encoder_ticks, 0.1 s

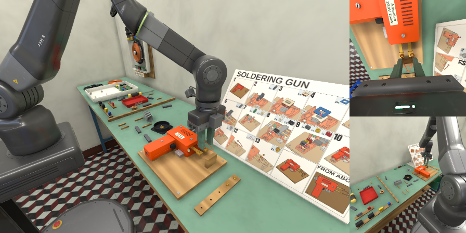R joints 35 54 72 0 54 -123, 496 -391 85, 0 0 -100, 100 -4 0, 27. Torso joints 487. Base. Camera 179 -667 402, 52 72 -47, 79 -61 -5
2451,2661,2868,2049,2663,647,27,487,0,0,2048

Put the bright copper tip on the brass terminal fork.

2457,2673,2865,2043,2652,617,22,487,0,0,2048
